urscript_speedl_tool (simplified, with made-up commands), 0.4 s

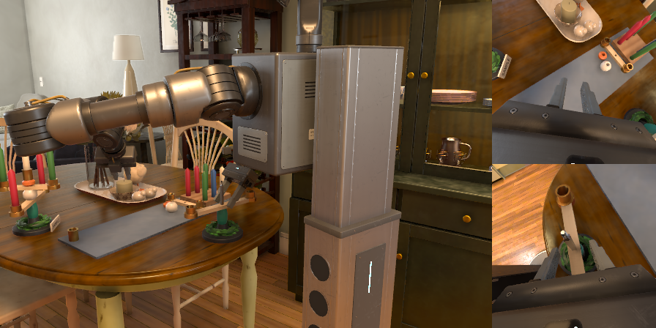R -69 415 1235, -51 76 -42, -64 -1 77, 57. L -388 340 1266, -6 77 64, 100 0 10, 28. Base. Camera 525, 0 23 97, 100 0 0

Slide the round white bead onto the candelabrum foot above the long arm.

right: speedl(in_tool([-0.042, 0.110, -0.106, -0.27, 0.00, 0.31]), a=5)
right: rq_move(122)
left: speedl(in_tool([0.000, 0.000, 0.000, 0.00, 0.00, 0.00]), a=5)
left: rq_move(191)
set_base([0.000, 0.000, 0.000])
